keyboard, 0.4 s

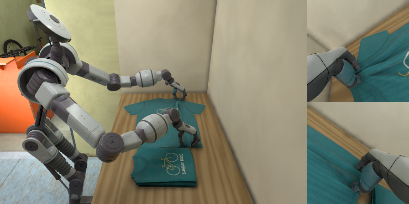R 210 972 1211, 0 100 0, 100 0 0, 51, tips 22 22 153, 30 94 154, 6 94 154. L 210 974 1822, -1 100 0, -100 -1 0, 19, tips 22 -43 150, 30 -80 153, 6 -84 153. Base. Camera 994, -1 48 88, 100 1 0

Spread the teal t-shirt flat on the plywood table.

R> x46 thumb 2 27 -6 index 0 -18 -4 middle 0 -10 -2 L> z26 thumb 0 15 2 index 0 -9 2 middle 0 -5 1
